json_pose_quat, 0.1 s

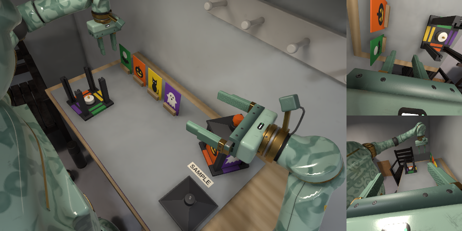R 435 -113 353, -19 98 -10, 98 19 -3, 110. L 495 452 181, -1 -2 -100, -100 -4 1, 40. Base. Camera 162 -286 695, 46 47 -76, 76 -65 6
{"right": {"position": [0.435, -0.113, 0.353], "rotation": [0.523, -0.481, -0.565, -0.420], "gripper": 0.110}, "left": {"position": [0.495, 0.452, 0.181], "rotation": [0.011, 0.720, -0.694, 0.002], "gripper": 0.040}, "base": [0.000, 0.000, 0.000]}

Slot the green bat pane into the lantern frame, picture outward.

{"left": {"position": [0.547, 0.473, 0.180], "rotation": [0.002, 0.715, -0.700, 0.003], "gripper": 0.037}}
